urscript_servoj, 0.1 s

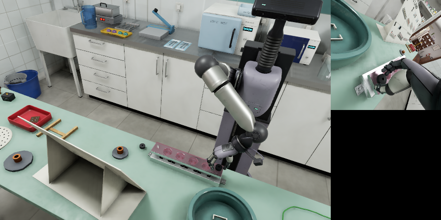R joints 125 13 52 104 98 88 -35, 468 -50 79, 0 0 -100, 38 -93 0, 33, tips 13 16 105, 20 62 106, 5 62 105, -8 34 55. Torso joints 728. Base. Camera 1069 -37 765, -73 -31 -61, -42 91 5
servoj([2.1768, 0.2241, 0.9146, 1.8065, 1.7027, 1.5340, -0.6092])
rq_move(150)
set_thumb([0.013, 0.016, 0.105])
set_index([0.020, 0.062, 0.106])
set_middle([0.005, 0.062, 0.105])
set_ring([-0.008, 0.034, 0.055])
set_torso([0.728])
set_base([0.000, 0.000, 0.0000])

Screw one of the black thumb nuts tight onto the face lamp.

servoj([2.2573, 0.4023, 0.8754, 2.0728, 1.3628, 1.2600, -1.0205])
set_base([0.000, 0.000, -0.0001])
